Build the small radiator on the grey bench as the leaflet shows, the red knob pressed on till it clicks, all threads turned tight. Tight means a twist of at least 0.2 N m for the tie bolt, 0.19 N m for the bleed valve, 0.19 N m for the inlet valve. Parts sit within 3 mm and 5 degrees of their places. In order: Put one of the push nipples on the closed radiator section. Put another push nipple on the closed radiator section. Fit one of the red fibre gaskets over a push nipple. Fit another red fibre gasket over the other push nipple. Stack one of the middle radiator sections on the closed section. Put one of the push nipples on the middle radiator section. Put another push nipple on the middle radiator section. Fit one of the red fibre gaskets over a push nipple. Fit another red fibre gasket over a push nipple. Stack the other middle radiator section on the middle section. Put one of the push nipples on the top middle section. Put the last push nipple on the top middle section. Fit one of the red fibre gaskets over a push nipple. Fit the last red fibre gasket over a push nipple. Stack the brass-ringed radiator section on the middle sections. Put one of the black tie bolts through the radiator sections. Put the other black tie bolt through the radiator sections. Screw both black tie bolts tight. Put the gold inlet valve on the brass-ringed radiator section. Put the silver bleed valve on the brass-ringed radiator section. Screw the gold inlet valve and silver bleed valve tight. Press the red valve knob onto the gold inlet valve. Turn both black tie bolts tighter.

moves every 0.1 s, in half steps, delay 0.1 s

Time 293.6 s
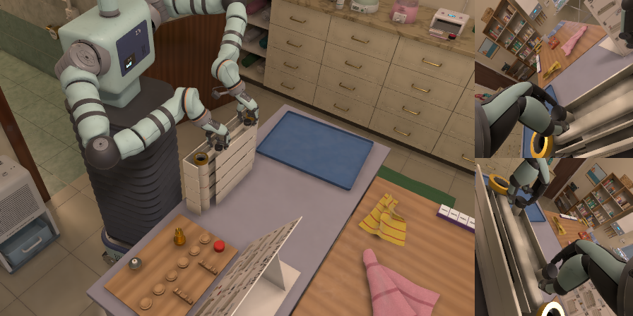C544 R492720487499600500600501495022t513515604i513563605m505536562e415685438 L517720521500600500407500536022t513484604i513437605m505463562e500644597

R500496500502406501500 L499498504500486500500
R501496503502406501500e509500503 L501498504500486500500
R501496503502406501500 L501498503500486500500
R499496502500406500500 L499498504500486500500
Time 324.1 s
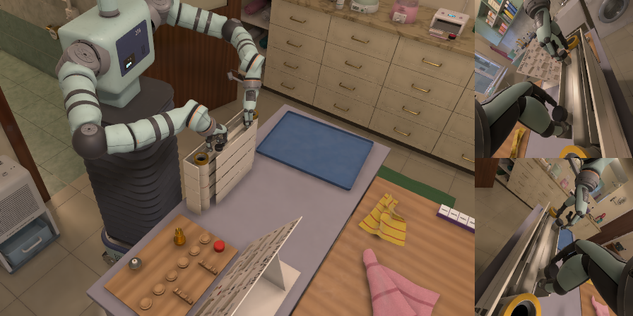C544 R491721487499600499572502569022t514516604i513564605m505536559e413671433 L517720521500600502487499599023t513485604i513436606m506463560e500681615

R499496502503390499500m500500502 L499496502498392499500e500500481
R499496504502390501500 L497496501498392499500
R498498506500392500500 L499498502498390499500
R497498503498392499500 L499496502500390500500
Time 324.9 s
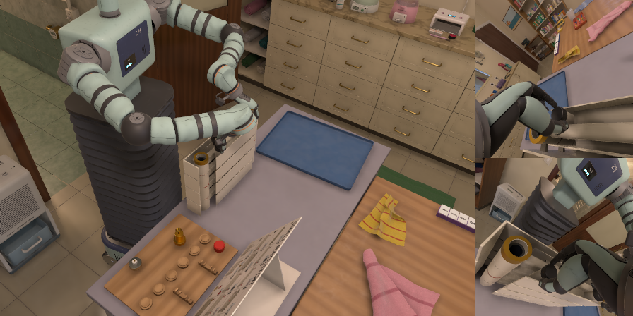C544 R492720487500600501440499580017t513519604i513560605m505536562e439673450 L517720521500600499400500500017t513481604i513441605m506463562e499677597

R497498503498512499500t500508498i501494499m500500497 L497496503500512500500t500502500i500504500
R497498503498552499500t500511498i501493498 L499498504500550500500t500499500i500501500
R497496503498590499500t501512497i501492498m500500497 L499498504502588501500t501494499i501505499m500500499
R497496503500606500500t502512498m500500497 L497496503500606500500t501489498i501509498m500500497
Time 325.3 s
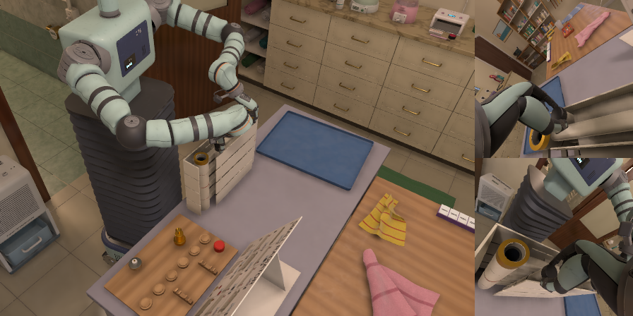C544 R492721487500600499463500593013t511520604i514555604m506536559e436674448 L517720521500600500403499525015t513481605i513443605m506463562e500678600

R497496503500610500500i500494499 L496496505498610499500t501487497i502510497
R497496503500610500500t503510498m500500497 L498496506498610499500m500500497
R497496503501608498500i500492498 L501496504500608500500t499489497i502510497m500500497
R497498501501608498500t502510498i501490498m500500497 L501496503499608502500i501511497
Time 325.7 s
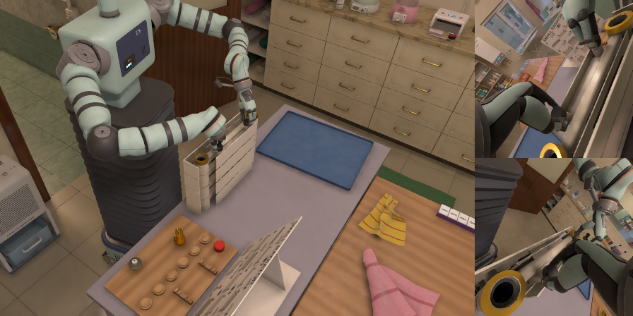C544 R492720487499600499544502590011t512523604i513556605m506537556e420674437 L516720521500600501454499589012t514478604i513444605m506463559e501680615

R497498501501608498500 L503496503497608501500m500500497
R497498501501608498500 L504496501497608501500
R497498501501610498500t501506498i501489497m500501499 L502496501499610502500
R500498500499610497500 L501496498500610500500t497491498m500500498
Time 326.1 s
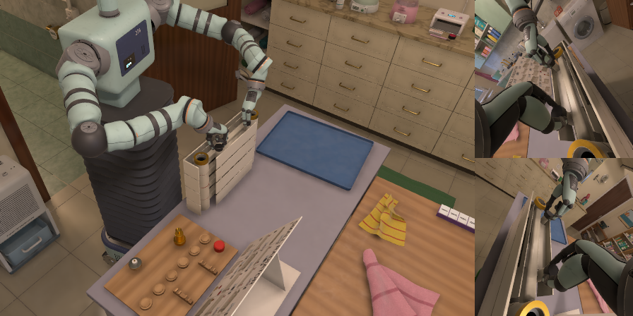C544 R491720487498600500596502529009t513525604i513559605m506537554e413669433 L516721522500600501534499594012t515477604i513443605m506463556e500681611

R499498496499610497500t500504499m500501499 L501496498500608500500
R498498495499608497500 L501496498500606500500
R495498496498600499500 L499496497500600500500t496492498m500499498
R493496495498564499500 L496494499501564498500
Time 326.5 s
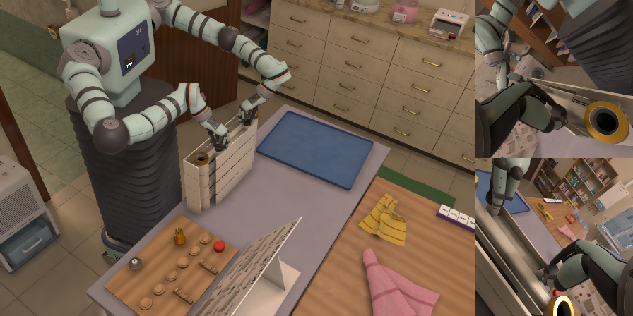C544 R493720488500600501586501450010t514526604i513558605m506538553e424671438 L517721522500600499592500539011t516476604i513442605m506463554e497676589

R493496495498524499500t498504499 L494494498501524498500
hold
hold
Rt496505499
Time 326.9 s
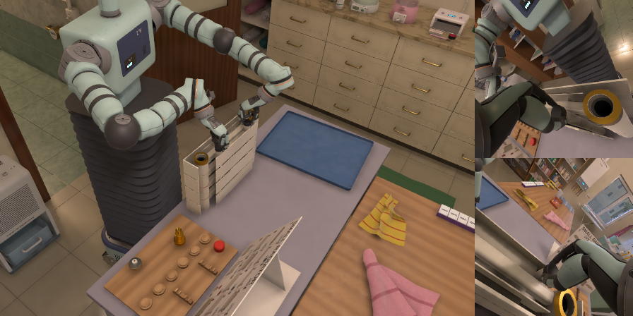C544 R493720487500600500575500434010t515525604i513558605m506538553e430670442 L517720521500600499598500521012t514476604i513442605m506462553e493672578

Rt497504499i501491498 Lt497494499i501511498
R491498497500504500500t499501500i500496500 L492496499500504500500t499498499i501504499
R489498494500508500500t500499500i500501500 L492496497500506500500t500501500i500499500
R490498492500502500500 L492494497500502500500
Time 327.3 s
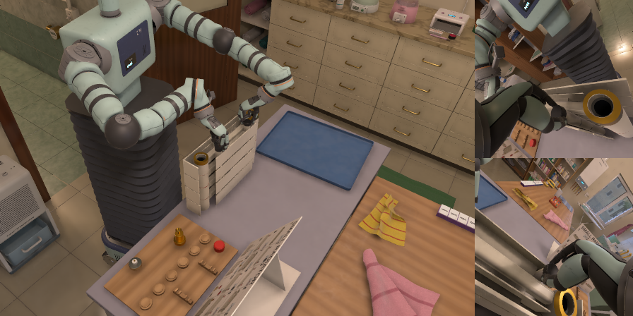C544 R492720487500600500574500433011t515525604i513559606m506538553e430670442 L517720521500600500598500519013t514477604i513442605m506462553e493672577

R493498495500490500500t500498500i500501500 L492494497500490500500t500501500i500498500
R496498501500454500500t500498500i500501500 L494496498500454500500t500501500i500497500
R497498501500414500500t500496500i500503500 L497498503500414500500t499504500i500495500m500500501
R499496504500396500500t500497500 L495498507500396500500t499504499i500497500m500501504
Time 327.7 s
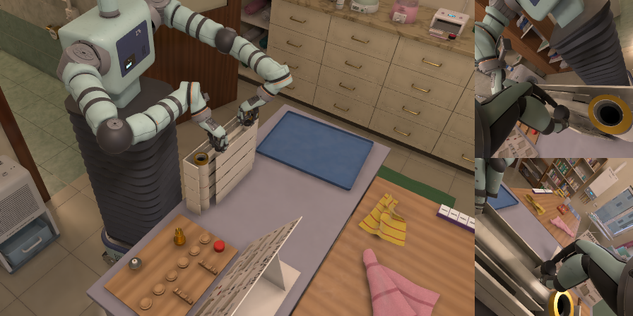C544 R491721486499600500588501452015t515522604i513562606m506538553e426671440 L517720520501600501591499542018t514481605i513439605m506462553e495674582

R498496506500392500500t500497500 L495496507498392499500t499504499m500502506
R497496503500390500500t500497500m500499503 L498496506498390499500t499502500m500502506e513510600
R498496499503390499500t499497500i500499500m500499504 L499498504497390501500m500500505
R501496498503392499500 L499498502497392501500m500500504
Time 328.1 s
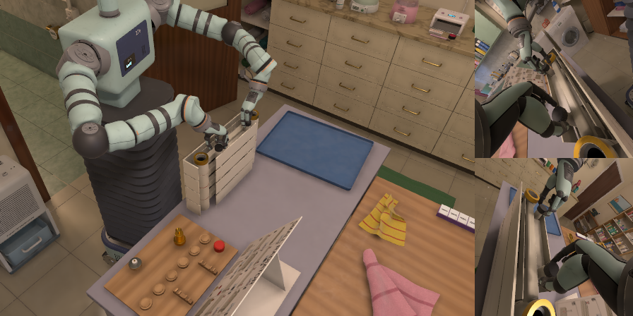C544 R491721486498600498594502533019t514519604i513564606m506537554e413670433 L517720521501600502530498596022t513485604i513437605m506464559e500680608

R503496499503392499500m500500502 L498498499497394501500t500499500
R502496501503392499500m500500501 L497498501497394501500
R499496502502392501500t500499500m500500502 L497498501498392499500
R499496504502390501500m500500504 L499496502498390499500
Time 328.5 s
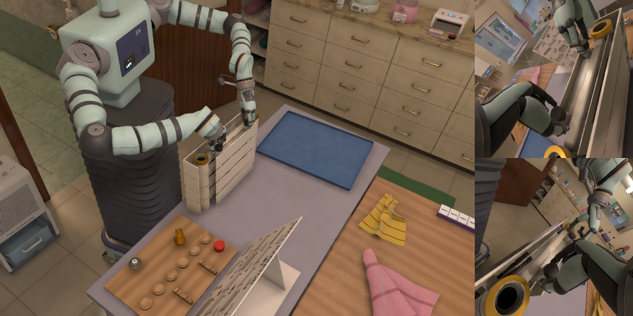C544 R492721486499600499540501592020t514517604i513563606m506537557e416672435 L516721521500600501450499587022t513485605i513437605m506464562e502676616

R498496506500390500500t499499501m500500504 L499494502498390499500
R497496503500390500500m500500504 L499496502501390498500
R497496503498396499500t499499500 L499496502501396498500
R499496504498434499500 L497496501501434498500
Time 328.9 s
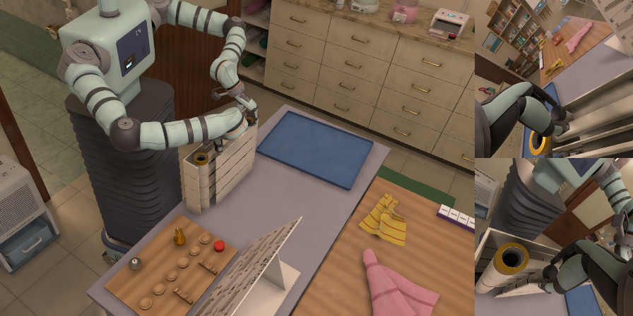C544 R492721486500600501458499591021t513516605i513563606m506536561e433674445 L516720521500600499402500521022t513485604i513437605m506464562e501673603

R497496501497476501500 L497496501503476499500
hold
R497496503
hold
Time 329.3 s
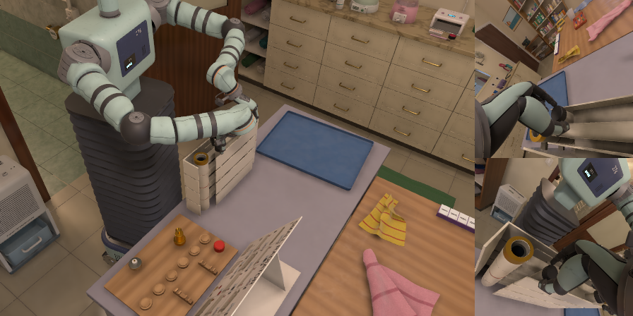C544 R492720486500600500441499581021t513516604i513563606m506537562e438672450 L517720521501600500400501502022t513485604i513437605m506464562e500671596

hold
hold
L498500499
R497498501
hold
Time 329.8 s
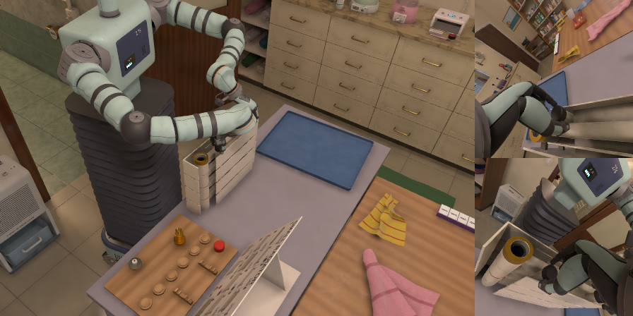C544 R492720486499600500441500581021t513516604i513563606m506537562e439672450 L517720520500600500400500502022t513485604i513437605m506464562e500671595

hold
hold
R501496504 L500496506
R502496505t500503500i500497500 L501496509t500497500i500503500
R502496505500496500500t500508500i500494500 L500496506500496500500t500492500i500505500
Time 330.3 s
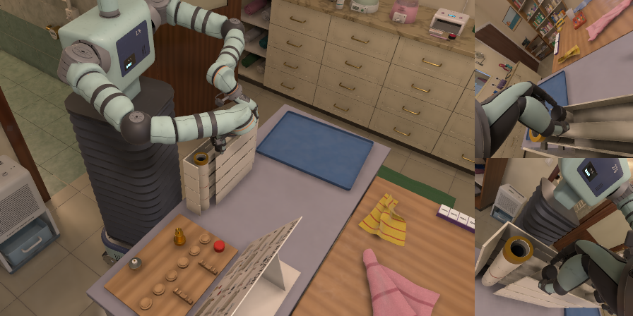C544 R492720486499600500441500581021t513516604i513563606m506537562e439672450 L517720521500600500400500502022t513484604i513437605m506464562e500671596

R501496503500492500500t500507500 L499496504500494500500t500495500i500505500
R497498501500498500500t500504500i500494500 L499496502500498500500t500496500i500505500
R497498503500512500500t500500499i500498500 L499496502498512499500t500496500i500505500
R497496503498552499500t500504499i500495499m500500499 L497498501500550500500t500499500i500502500
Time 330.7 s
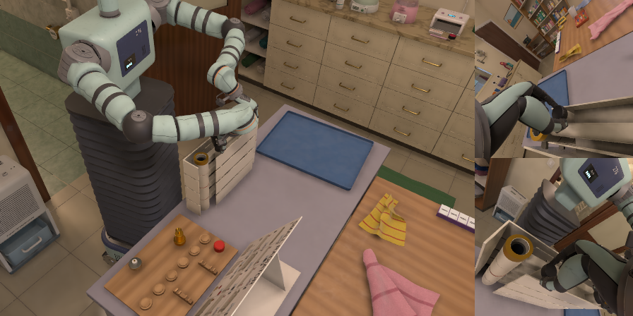C544 R492721486499600500440499580014t513520605i513557606m506537562e440672451 L517720521500600500400500501014t513480605i513442606m506464562e500671595

R497496503498590499500t501509498i501492497m500500497 L497498503500588500500t500495499i501505499
R497496503501604498500t501511498i501490497 L497496503500606500500t500491497i501509497m500500498
R497498501501608498500m500500497e424498447 L499496504500610500500t500489497i501511497m500500497
R497498501501610498500t502512498i501491498m500500497 L499496504497610501500t500491498
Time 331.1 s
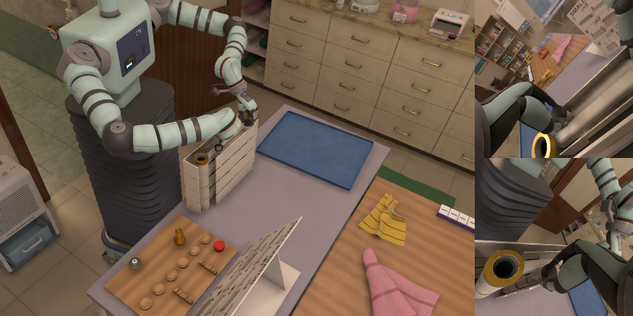C544 R492721486499600499503501600012t512521604i513555605m506537560e428674442 L517721521500600501422499562012t514478604i513443605m506464561e502675608

R497496501501610498500 L499496504497608501500t500490498i502512497m500500497
R497496501501608498500t503511498m500500497 L499496502498608499500m500500497
R497498501500608500500 L499496502498608499500t499491498i502513497
R497498503500608500500 L499496502499608502500
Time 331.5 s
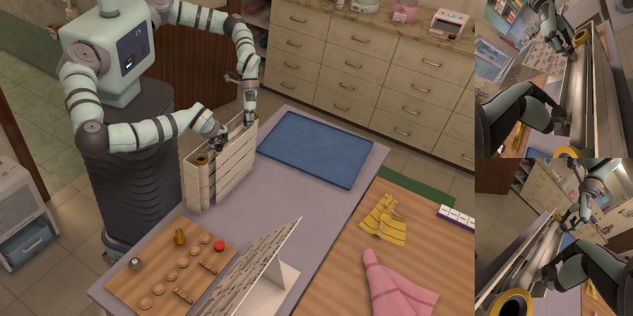C544 R492721486499600499576502565011t512523604i513557605m506537556e415669434 L517721521501600501493499600012t514477604i512443605m506464557e502676616

R497498503501608498500t503509498i501489497m500500498 L499496502499610502500m500500497
R497498501501610496500 L499496502499610502500
R497496501499610497500 L497496501500608500500
R497496501498606499500t502508498m500501498 L497496501500604500500
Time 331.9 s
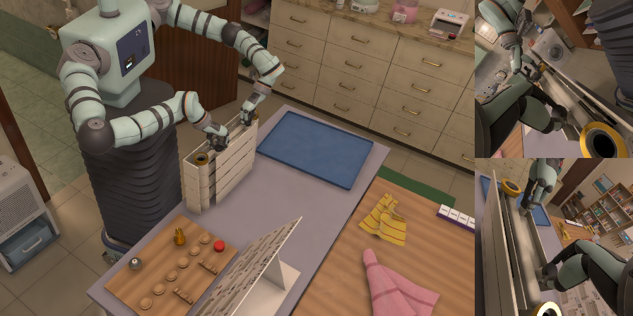C544 R492721486499600501599501488011t513523604i513557606m506537554e416667434 L517721521500600500570500572011t514477604i512443606m506464554e500678602

R497496503498598499500t501507498i501490497m500501499 L497496501500598500500t499492498i502511497m500499499
R497496503496568499500t500503499i500496499 L497494503501568498500t500497499i501504499
R497496503496532499500t499500500i500501500m500499501 L495494502503532497500t500501500i500499500m500500501
R497496503498508499500t500499500 L495496502503508499500m500501501
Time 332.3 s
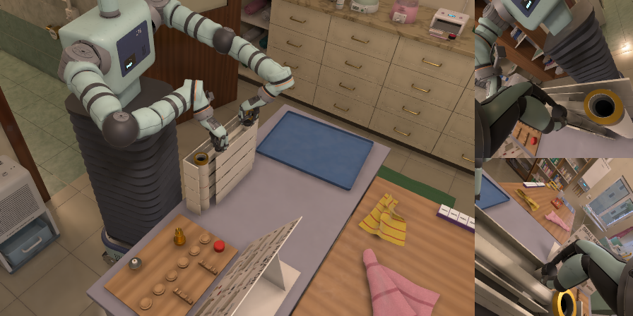C544 R492721486500600500575500434012t513523604i513558605m506538553e430667442 L517721521499600499598501519013t514477604i512442606m506463553e493672578

R497496503500492500500t500498500i500502500 L496496505501492498500t499502500i500499500
R497496501500458500500t500498500i500502500 L496496505501458498500t499502500i500498500
R499498502499418502500t500495500i500504500m500500501 L496498505500416500500t499505500i500495500e540546612
R499498504500396500500t500495500m500500504 L498496506500396500500t499505500m500500504
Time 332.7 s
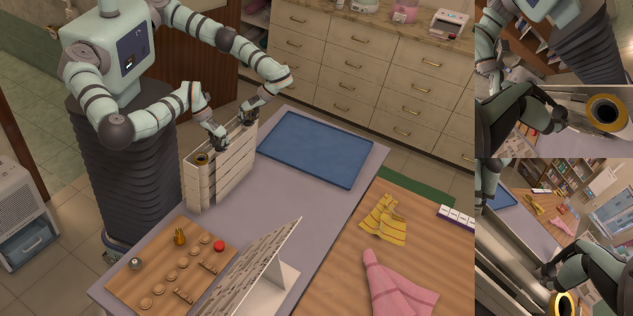C544 R492721486499600500587501451015t513521604i513561606m506536554e427668440 L517721521501600501592499540016t514480604i512440606m506464554e495673582

R497496503501390498500m500500505 L498494506498392499500i500497500m500500505
R497496501500390500500t500497500m500500505 L497498503497390501500m500500505
R498496499502392501500m500500505 L497498503497390501500m499499504
R501496498503392499500 L499498502497392501500m499499503e504498561
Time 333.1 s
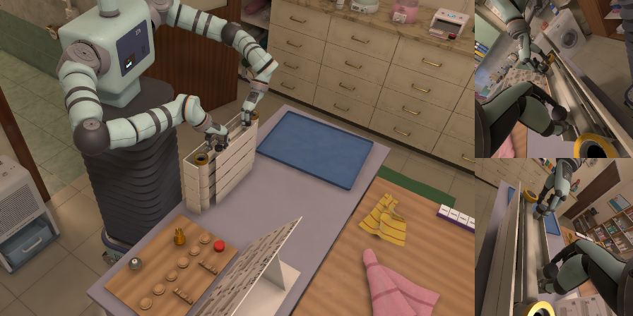C544 R492721486498600499595502532021t513516604i513564606m506536559e414667433 L517720521501600501532498595022t513484604i512436606m506464559e500681607

R503496499503392499500i500499500 L499498502497392501500i500501500
R502496501502392501500 L497496501498392499500
R501496504503392499500 L498496499498392499500m500500501e502494484
R499496504503392499500 L500496500498392499500
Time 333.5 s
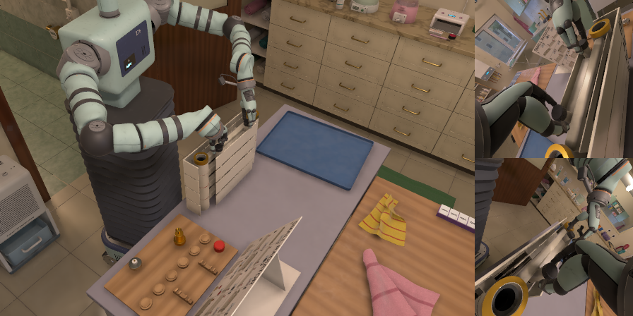C544 R492721486499600499541501591021t513516604i513563606m506536562e417669435 L517721521500600501452499588022t513484604i512437606m505463562e501678616

R497496503500390500500 L499496502498390499500
R497496503500390500500 L497498501500390500500
R499496504499394502500t500501500i500497500 L499496502500394500500t499498500i500504500
R499496504497426501500t500507500i500494500 L499494502501426498500t499495500i500507500
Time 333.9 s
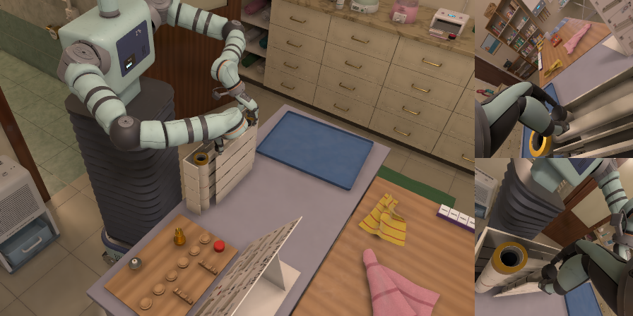C544 R492721486500600501460499591021t513516604i513563606m506536562e433672445 L517721521499600499403499523022t513484604i512437606m505463562e501677604

R499496504496468499500t500510500i500494500 L497496503503466499500t500495500
Rt500504500i500494500 L497498503503492499500t500495500i500507500
R495496502498506499500t500499500i500498500 L495496502503506499500t500496500
R497496503500544500500t500504499i501495499 L497496503500542500500t500499500i500504499
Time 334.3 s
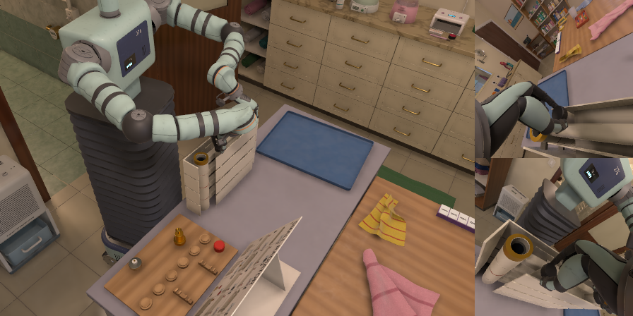C544 R492721486500600500439500580014t513520605i513557606m506536562e440671451 L517720521501600500400501500014t513480605i512443606m505463562e500675596

R497498501500584500500t501509498i501492498m500500498 L497498503499584502500t500495499i501508498m500500499
R497498501500604500500t501511498i502489497m500500497 L497498503500604500500t501491498i502512496m500500497
R497496503500610500500 L497496503500608500500t500490497i502513496
R497496501500610500500t502511498i501489497m500500497e429488455 L497496503500610500500m500500497
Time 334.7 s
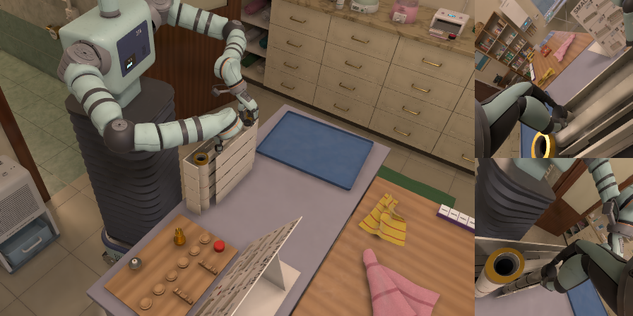C544 R493721486500600499498501600012t512521604i513555605m506536560e429673442 L517721521500600501419500559013t513478604i512444606m505463560e501679608

R496496499501608498500m500500497 L497496503499610502500m500500497
R496498501499610497500 L497496503497608501500t500492498
R496498501500610500500m500500497 L497496501497606501500m500500497
R495498502501606498500 L497496501499606502500
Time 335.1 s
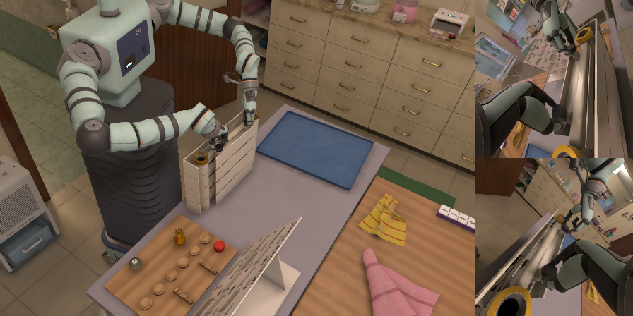C544 R492721486499600498573502568012t512522604i513556606m506536557e415668434 L517721521501600501489499599012t513477604i512443606m505463557e501679616

R495498502501604498500 L497496501499606502500
R497496501501606498500m500500498 L497496503500606500500m500500498
R497496501499608497500 L497496503500606500500
R497496503499606497500 L497496503500604500500
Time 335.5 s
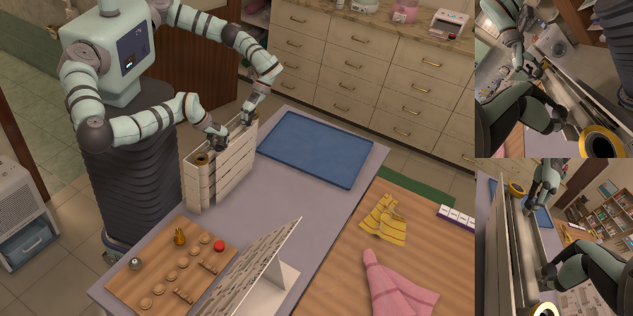C544 R492721486498600500600502494011t513523604i512557606m506536554e416666434 L517721521500600500565500576012t513477604i512443606m505463555e500680603

R496496505499602497500t501508498m500501499 L497496503500600500500i502514496m500499498
R497496503496578499500 L497496503501576498500
R497494503496536499500 L496496505501536498500
hold
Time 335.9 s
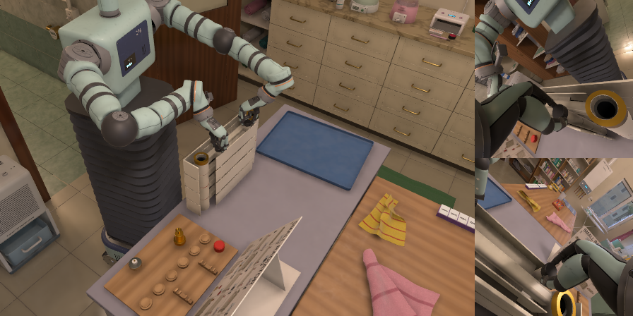C544 R493721486500600500576500436012t513522604i513556606m506537553e429666441 L517721520499600499598501522013t515478604i512444605m505462553e493672578

Lt497492498i502513497
hold
R496496505500502500500t500505499i501494499 L497496509501502498500t498496499i501507498
R495496507500506500500t501500500i500499500 L496494511501506498500t502500500i500500499
Rt500499500i500501500 L493494512t502501500i500499500
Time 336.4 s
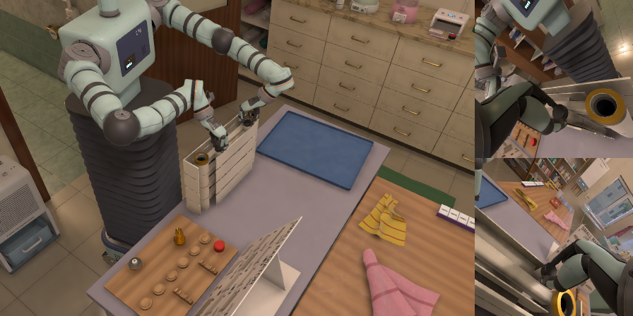C544 R492721486500600500575500434012t513522604i513557606m506537553e430666442 L517721520500600500598500520013t513478604i512444606m505462552e492672576

R496496505500498500500t500498500i500501500 L494496511500496500500t502502500i500499500
R496496505500472500500t500497500i500501500 L497496508500470500500t501502500i500498500
R496496505500432500500t500496500i500502500 L496498505500432500500t500503500i500498500
R497498503500406500500t500495500i501504499m500499503 L496498505500406500500t500504500i501494500m500501504
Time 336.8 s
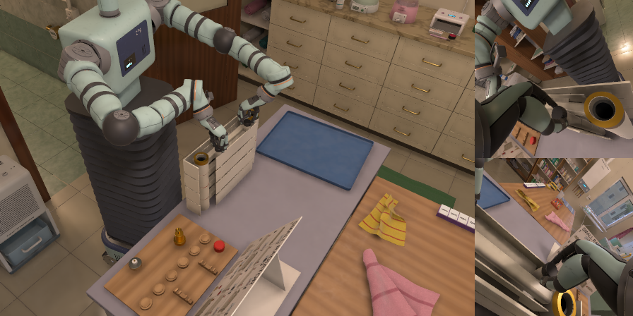C544 R492721486500600500580500440016t513521604i512560606m506537553e429666441 L517720521500600500596500527016t514480604i512441606m505462552e494673581

R499496504500400500500m500500505 L498496506500398500500t499503500i500496500m500500505
R499496502502398501500t499497500i500503499m499500506 L499496504498398499500m500500505
R498498499502398501500i500501500m499500505 L499498502497398501500m500500505e508506588
R500496500503398499500i500499500m500500504 L499498502497398501500m500500504
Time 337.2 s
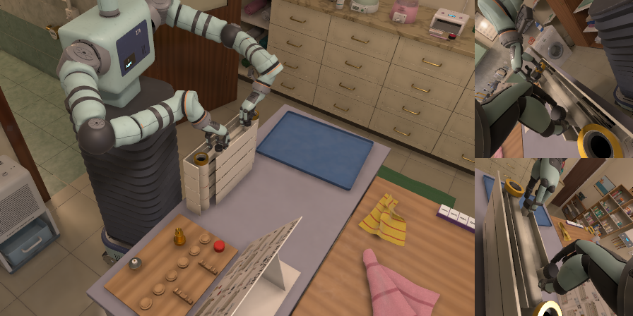C544 R492721487498600499599502510022t513516604i513564605m506537557e415667434 L517720522501600501552498585021t514483604i512437605m505463557e500680605

R502496501503398499500i500499500m500500503 L497498501498398499500t499501500m500501504
R502494501503400499500m500500502 L497496501496398499500
R500496500502400501500 L497498501497398501500
R499496502500398500500 L497498501497398501500e500498481
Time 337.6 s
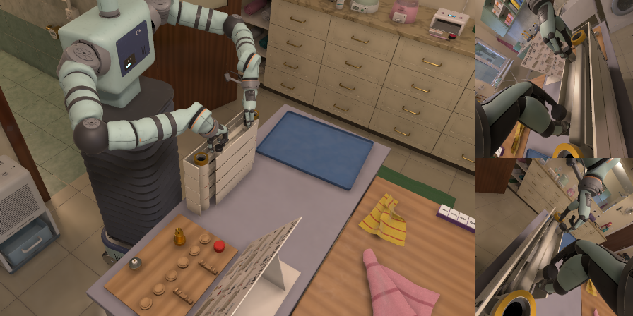C544 R492721487499600499564501577022t513515605i513563605m505537562e415667434 L517720522501600501477499597022t513484604i512436605m505464561e502676617

R499496504500396500500 L497496501498398499500
R499496504500396500500 L499496502498398499500
R497498503500398500500 L499496502500398500500
R497496503500420500500t500506500i500495500 L497496501501420498500t500495500i500506500
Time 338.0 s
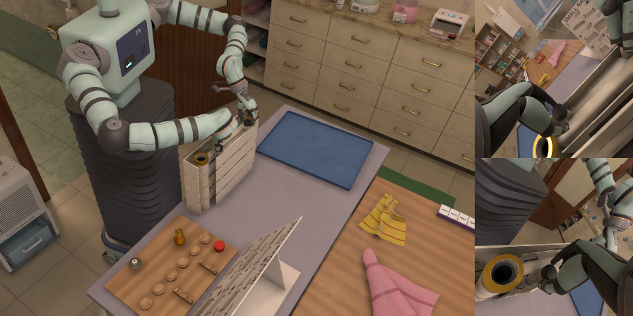C544 R492720486500600500490500600022t513515605i513563605m505537562e429672442 L517721522500600500415500553022t513484604i512436605m505464562e502675609

R499496504498458499500t500510500i500490500 L497496501501458498500t500490501
Rt500504500i500497500 Li500506500
R495496502497502501500t501506499i501495499m500500498 L497496503502500501500t500496500i500506500
R497496503499530502500t501509497i501494498m500500497 L497498503502528501500i501503499
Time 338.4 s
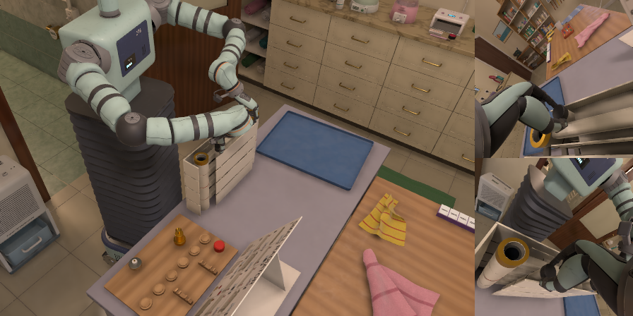C544 R492720486500600500454500589015t513519605i513557605m505537562e436671448 L517720521500600499401500517013t512478605i512441606m505464562e501674601

R499498504500570500500 L497498503500568500500t501495498i502508498m500500499
R497498503498594499500t501512497i500492498m500500497e435498451 L497498503500594500500t501491497i502511497m500500497
R495496502498600499500m500500497 L496496505500602500500
R495496502501602498500 L496496505498602499500i501512497m500500497
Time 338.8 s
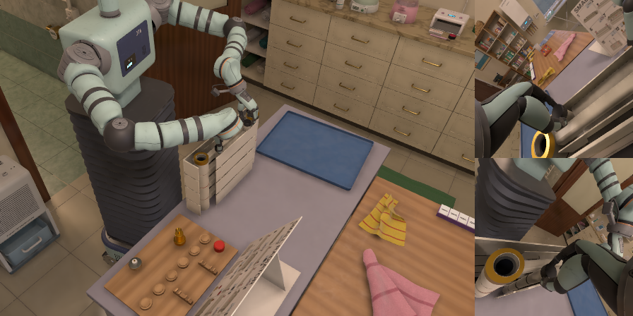C544 R492721486499600499497501600013t512521604i514555604m505537559e427671441 L517721521500600501418499558012t514477604i513442605m505464561e502676610

R497496503501604498500t503510498m500500497 L495496502497602501500t499493498m500500497
R497496501501604498500 L497496501499602502500
R497496501501602498500m500500498 L497496501499602502500m500500497
R495498502501600498500m500500498 L496496501499602502500
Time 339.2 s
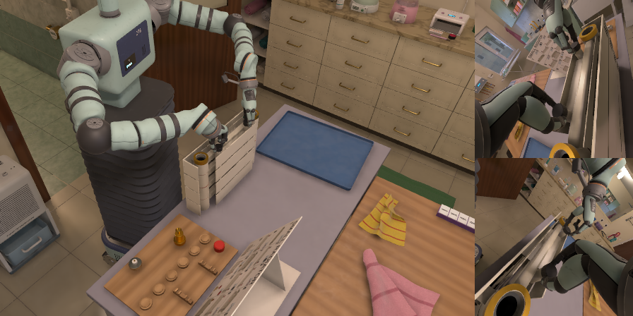C544 R492721486499600499569502572012t512521604i513556605m505537555e415666434 L517720522501600501483499599011t514475604i512441605m505464557e502676617

R494498504501602498500 L497496503499602502500
R497496503501604498500 L495498502499602502500t498493498m500500498
R499496504499604497500t501507499i502490498m500501499 L495498502500602500500
R499498504498602499500 L497496503501602498500t497497499i502510498m500499498
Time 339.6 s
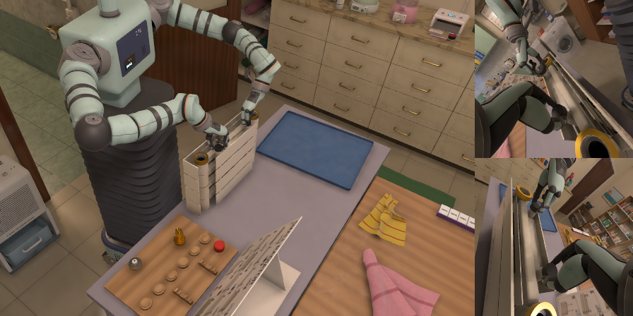C544 R492721486499600500600501503012t512523604i512558605m505537554e416664434 L517721521500600500557500582011t515476604i512442605m505464555e500678604

R497498503498602499500 L499496504501602498500t497495499i502510498
R497496503498578499500 L497496503500580500500t496494498i502511497m500499499
R497496503498536499500 L495496502501538498500t497492498i502512497
R497496503498510499500
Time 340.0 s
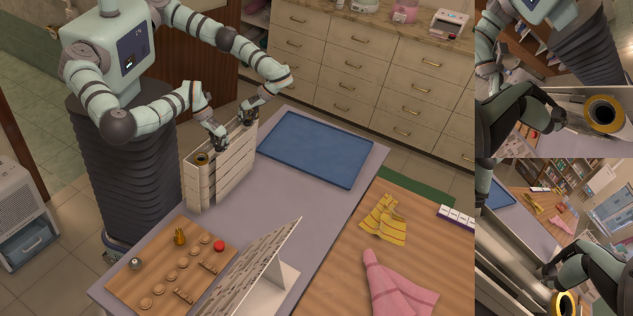C544 R492721486500600501578501438012t512523604i513558605m505538553e430664442 L517721522499600499597501524012t514477604i513443605m505463553e494673580

L496496505503500499500t497491498
hold
L497496503
hold
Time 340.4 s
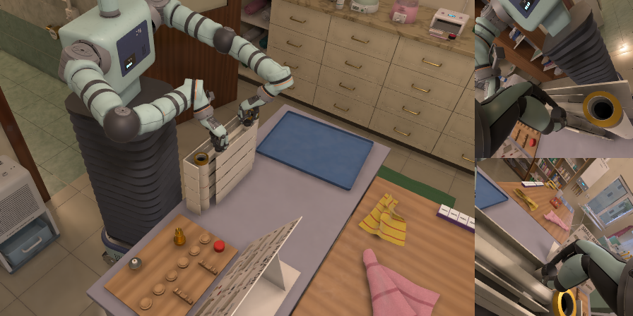C544 R492720486500600500575500434012t512523604i513558605m505538553e431664442 L517721522500600500598500521012t513477604i513444605m505463553e493672578

hold
L497496503500502500500t499495499i501505499
Lt500501500i500501500
L497496503501500498500i500499500
